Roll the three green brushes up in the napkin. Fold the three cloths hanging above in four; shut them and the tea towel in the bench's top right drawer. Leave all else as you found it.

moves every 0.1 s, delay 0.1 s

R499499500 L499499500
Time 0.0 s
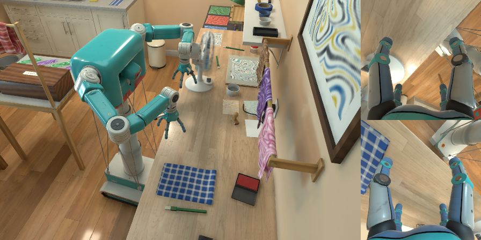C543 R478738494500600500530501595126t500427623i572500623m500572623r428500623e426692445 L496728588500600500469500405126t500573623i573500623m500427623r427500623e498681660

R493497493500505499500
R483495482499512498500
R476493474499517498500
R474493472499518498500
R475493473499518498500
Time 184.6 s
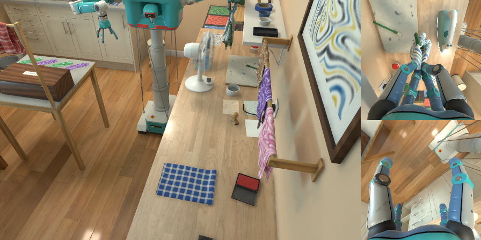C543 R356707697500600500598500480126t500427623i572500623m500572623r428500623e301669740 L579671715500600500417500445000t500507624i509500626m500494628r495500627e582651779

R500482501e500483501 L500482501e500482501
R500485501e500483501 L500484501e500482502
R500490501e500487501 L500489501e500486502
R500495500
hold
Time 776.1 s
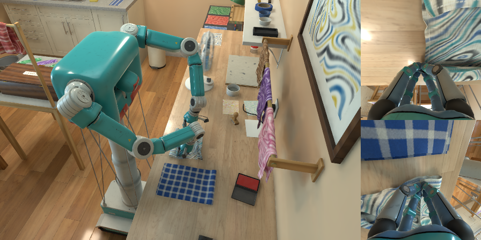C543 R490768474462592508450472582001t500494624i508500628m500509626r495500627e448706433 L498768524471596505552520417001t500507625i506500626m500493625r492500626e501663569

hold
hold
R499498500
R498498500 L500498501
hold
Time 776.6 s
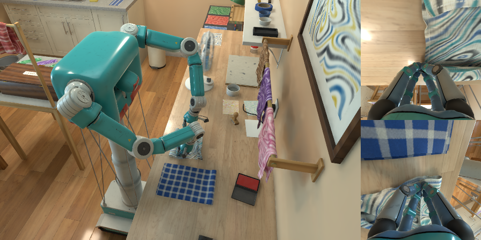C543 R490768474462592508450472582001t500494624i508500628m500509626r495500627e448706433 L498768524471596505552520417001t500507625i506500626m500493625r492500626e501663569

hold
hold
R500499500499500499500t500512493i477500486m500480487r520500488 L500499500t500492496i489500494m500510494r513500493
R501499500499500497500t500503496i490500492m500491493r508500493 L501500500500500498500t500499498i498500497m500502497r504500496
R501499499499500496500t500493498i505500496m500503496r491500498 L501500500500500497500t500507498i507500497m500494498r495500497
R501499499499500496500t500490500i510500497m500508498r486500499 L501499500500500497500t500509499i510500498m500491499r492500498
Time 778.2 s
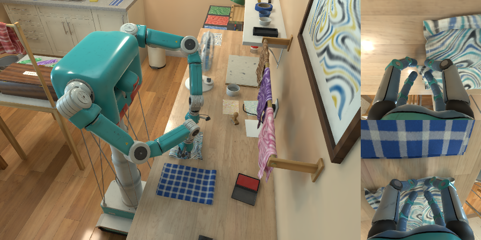C543 R495768472484599503446489583023t500482623i518500623m500518623r482500623e445708429 L504769523487599502555509417024t500519623i519500623m500481623r481500623e502661570

R506494497499500493500 L506494499499500494500
R507489496499500493500i503500500m500503500 L506490500499500494500
R506487497499500493500 L507488500499500494500
R506487498499500493500t500496500i504500500m500504500r496500500 L507488500499500494500t500504500i505500500m500496500r496500500
R508486495498500493500t500496500i504500500m500504500r495500500 L509486501499500494500t500504500
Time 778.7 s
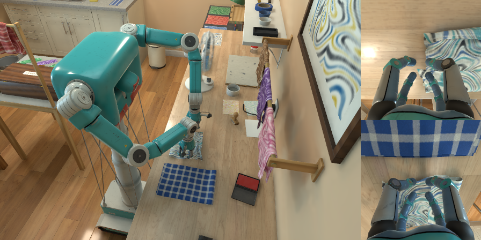C543 R499764471498600501444498583030t500479623i522500623m500522623r479500623e444709425 L508765523498600500555501417030t500522623i522500623m500478623r478500623e502656569

R509484493498500493500 L510484502499500493500
R510483492498500493500i502500500m500502500 L511483503498500493500
R509485492499500493500t500499500 L509484503498500494500
R506490495 L506489502499500496500
hold
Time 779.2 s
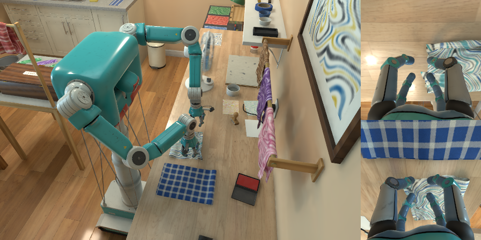C543 R504757467510599498445507583037t500475623i525500623m500525623r474500623e445707421 L514758524510599498555493417037t500525623i526500623m500475623r475500623e503648571

hold
hold
R506496503500500502500t500497500i503500500m500503500r497500500 L503497495501500502500t500499500i498500500m500502500r502500500
R513494506500500503500 L507495490501500504500t500495498i493500498m500507498r507500498
R517493508501500504500 L509495488501500504500t500499500i498500500m500501500r501500500
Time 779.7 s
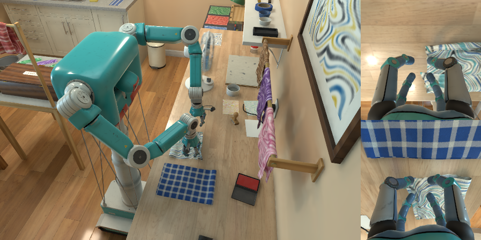C543 R507756468509600498445506583040t500473623i527500623m500527623r473500623e446706421 L516757523508600498555494417036t500525623i525500623m500475623r476500623e503648571

R518494507501500505500 L509495489501500504500t500495499i493500498m500507498r507500498
R517493507501500505500 L508494489501500505500t500500501i499500500m500501500r501500500
R515493506501500504500 L507494490500500505500t500501501i502500501m500498501r498500501
R509495505 L504496493t500503501e499502495
hold
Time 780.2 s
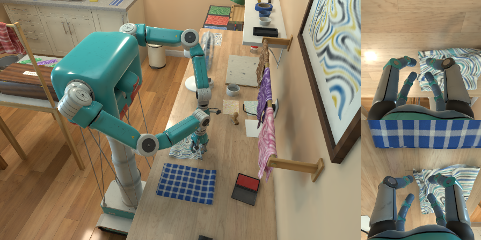C543 R516753471500600500445500583043t500471623i528500623m500528623r471500623e455699430 L520755517500600499555500417030t500522623i522500622m500479622r479500622e503651568

hold
L498499500
hold
hold
R499501499e500505500 L499501500e500513508
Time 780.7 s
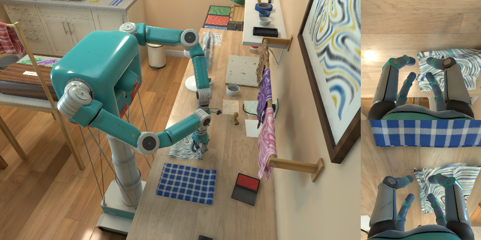C543 R516753472500600500445500583044t500471623i528500623m500528623r471500623e455697431 L520755517500600499555500417034t500524623i523500623m500477623r477500623e502651567

R499507499e501511499 L499508500501500500500e499536522
R499515501e502516499 L499516502e497554527
R500520501e502518499 L500520502e494557523
R500521500e501519499 L500521501e493553517
R499516499e502518498 L500516500e493545513
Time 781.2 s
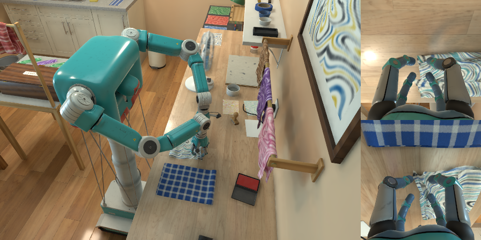C543 R516761471500600500445500583044t500471623i528500623m500528623r471500623e456703431 L520763517500600500555500417034t500524623i523500623m500477623r477500623e501670576

R499508500e502511498 L499508500e494533510
Le495519506
hold
hold
R498499500
